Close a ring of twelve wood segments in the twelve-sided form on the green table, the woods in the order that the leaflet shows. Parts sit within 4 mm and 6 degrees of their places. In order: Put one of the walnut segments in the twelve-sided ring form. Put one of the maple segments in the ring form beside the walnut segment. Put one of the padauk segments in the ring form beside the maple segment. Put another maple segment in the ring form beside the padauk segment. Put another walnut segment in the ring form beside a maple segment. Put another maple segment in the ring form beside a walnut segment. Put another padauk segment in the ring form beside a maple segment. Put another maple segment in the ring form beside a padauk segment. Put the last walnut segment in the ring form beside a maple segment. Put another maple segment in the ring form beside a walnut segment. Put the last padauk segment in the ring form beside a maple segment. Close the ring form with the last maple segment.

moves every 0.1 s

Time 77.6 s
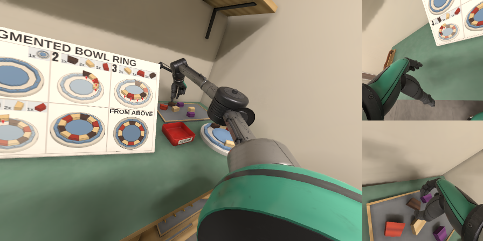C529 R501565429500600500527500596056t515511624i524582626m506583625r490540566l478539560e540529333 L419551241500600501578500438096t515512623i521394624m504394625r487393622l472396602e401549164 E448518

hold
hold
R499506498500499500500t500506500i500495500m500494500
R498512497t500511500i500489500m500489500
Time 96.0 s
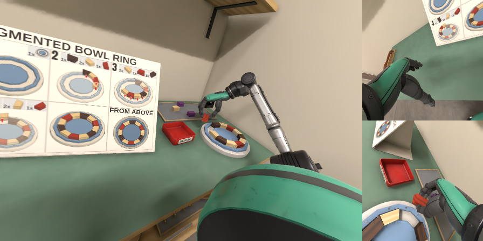C529 R545560376500600501403500524022t514528624i524565625m506565625r490542556l478541551e597555307 L419551241500600501578500438096t515512623i521394624m504394625r487393622l472396602e401548164 E448518

R525509485499483500500
R512508492498491499500
hold
hold
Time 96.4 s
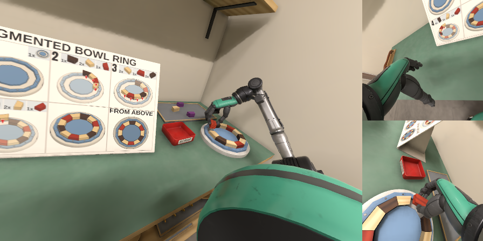C529 R552563372500600500400500508022t514528624i524565625m506565625r490542556l478542551e598557306 L419551241500600500578500438096t515512623i521394624m504394625r487393622l472396602e401548163 E448518

hold
hold
R499506501498500500500
R499512501497500501500
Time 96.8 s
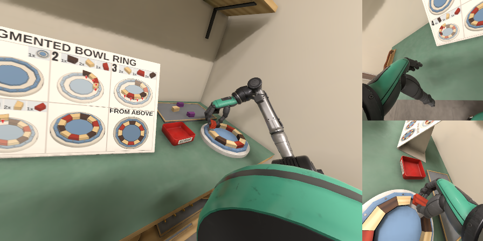C529 R552564372501600499400501508022t514528624i524565625m506565625r490542556l478542551e598557306 L419551241500600501578500438096t515512623i521394624m504394625r487393622l472396602e401548164 E448518

R500514499497500501500
R503512497
R503511497
R501510498
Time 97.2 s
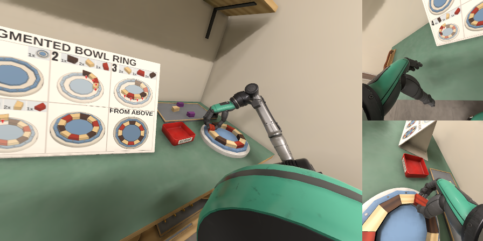C529 R552569371500600496400500508022t514528624i524565625m506565625r490542556l478542551e598559304 L419551241500600501578500438096t515512623i521394624m504394625r487393622l472396602e401548163 E448518

R500507500
hold
hold
hold
hold
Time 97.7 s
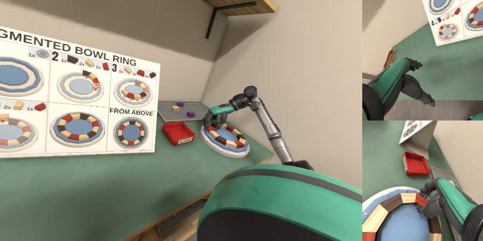C529 R552571371500600496400500508022t514528624i524565625m506565625r490542556l478542551e599560304 L419551241500600501578500438096t515512623i521394624m504394625r487393622l472396602e401548163 E448518

R500500499t501509498i499495499m500496499r500501500
Rt500503500i500498500m500499500
Rt500499500i500501500m500501500r500499500
R500498500t500499500r500499500
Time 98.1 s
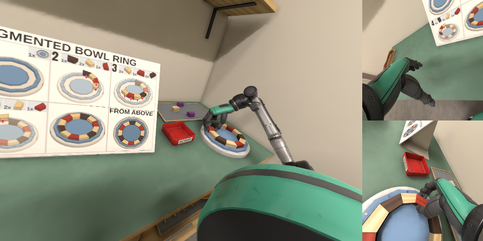C529 R552571371500600496400500508024t514526624i524565626m506566625r490542556l478542551e599560304 L419551241500600501578500438096t515512623i521394624m504394625r487393622l472396602e401548163 E448518

R500489500t500499500i500502500m500502500
R498478502501501500500t500498500i500503500m500503500
R489473510501505500500t500494500i500507500m500506500r500500501l500499501
R479476520500509500500t501489500i500512500m500511500r500498503l501497503
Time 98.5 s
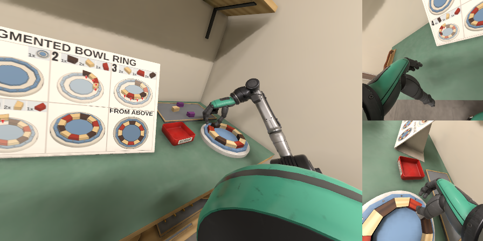C529 R549562374499600497401500513033t514523624i524570625m506570625r490542557l478541551e597557307 L419551241500600501578500438096t515512623i521394624m504394625r487393622l472396602e401549164 E448518

R467485531500514499500t501487500i500513500m500513500r500499506l500498505
R459493540501518499500
R455498543502520499500i500505500r500500503l500500502
R454500544502520500500r500500502l500501503
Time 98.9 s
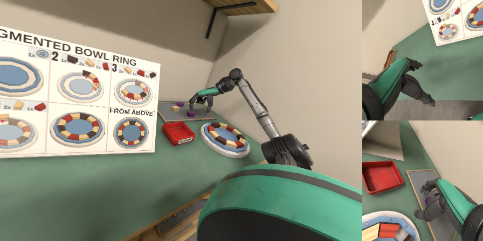C529 R532559390500600497407501537055t515512624i524582626m506582625r490540562l478539556e590548316 L419551241500600501578500438096t515512623i521394624m504394625r488393622l472396602e401548163 E448518

R453500544502520500500r500500502
R454501544502520500500r500500502
R455503543503520499500r500500502l501500501e466475521
R459507540503518499500r500500502e464480519
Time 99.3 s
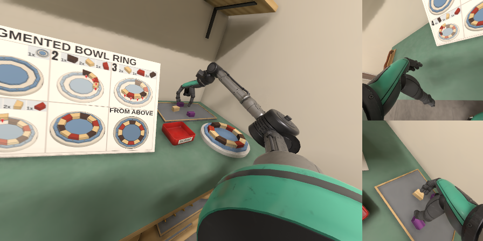C529 R513560408500600499421501561056t515511624i524582626m506582625r490540565l478540558e577535325 L419551241500600500578500438096t515512623i521394624m504394625r488393622l472396602e401548164 E448518

R470512529502513500500l501499501e472490513
R483514517502508500500
R494511508502504500500
hold
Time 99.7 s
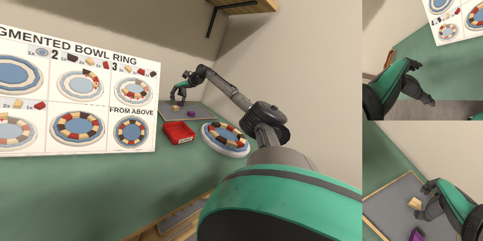C529 R506564414500600500428500569056t515511624i524582626m506582625r490540566l479539559e568532329 L419551241500600500578500438096t515512623i521394624m504394625r487393622l472396602e401548164 E448518

hold
hold
hold
R501507500499500500500t500506500i500495500m501495500
R501514499t500512500i500489500m501489500
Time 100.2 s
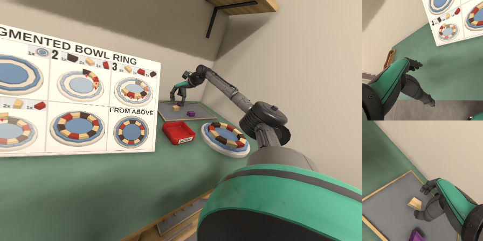C529 R506565414500600500428500569054t515512624i524582626m506581625r490540566l479539559e569533329 L419551241500600501578500438096t515512623i521394624m504394625r487393622l472396602e401548164 E448518

R501517499t500512500i500488500m500488500
R501515499500500501500t500511500i500487500m500488500
R500511500t500509500i500494500m500495500
R500508500t500502500i500494500m500495500
